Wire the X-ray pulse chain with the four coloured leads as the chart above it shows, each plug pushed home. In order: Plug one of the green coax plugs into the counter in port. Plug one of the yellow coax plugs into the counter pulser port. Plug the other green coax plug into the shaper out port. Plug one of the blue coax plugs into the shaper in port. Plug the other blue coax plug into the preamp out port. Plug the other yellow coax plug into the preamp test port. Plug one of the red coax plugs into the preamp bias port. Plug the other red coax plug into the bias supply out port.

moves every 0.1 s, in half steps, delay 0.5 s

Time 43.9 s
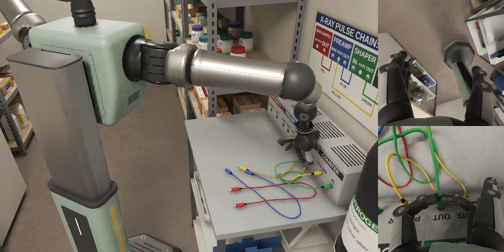C533 R603694480513599505483497598002t500487629i523589640m500506630r477586642e563583421 L382625581500600499589500454126t500576645i523426647m500426647r477426647e320529549

R493500497
hold
R493498497m500494497
Rt500505497m500493496
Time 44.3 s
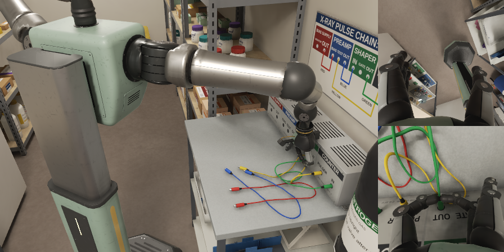C533 R603694480513599506483497598002t500487629i523589640m500506630r477586642e563583421 L383625581500600499589500454126t500576645i523426647m500426647r477426647e320529549

hold
Rr500504497
R496498499t500502499i500503497m500497498r500507495
Rt500496500i500508494m500506500r500508494
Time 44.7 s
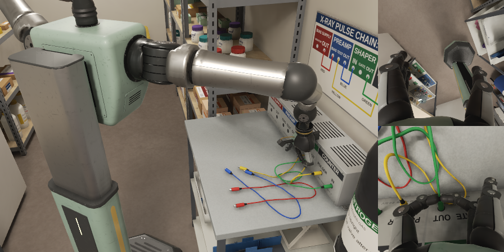C533 R603694480514599506483496599001t500487629i523589640m500506630r477586642e563582420 L383625581500600499589500454126t500576645i523426647m500426647r477426647e320529549

Rt500492501m500512501r500513490
Rt500491501i500514488m500513501r500512491
Rm500509501
Rt500497500i500509492m500504500
Ri500506495
Ri500502498r500504497
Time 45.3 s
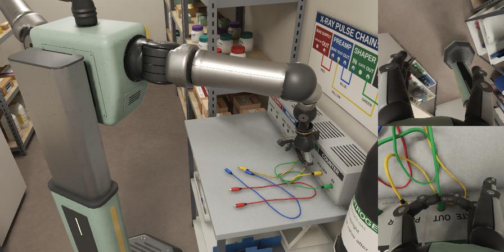C533 R602694480513599506483496599004t500486629i523591639m500508630r477588641e563583420 L383625581500600499589500454126t500576645i523426647m500426647r477426647e319529548

Ri500504496r500504497
Ri500502498r500504496
Rr500503497
Rr500504497
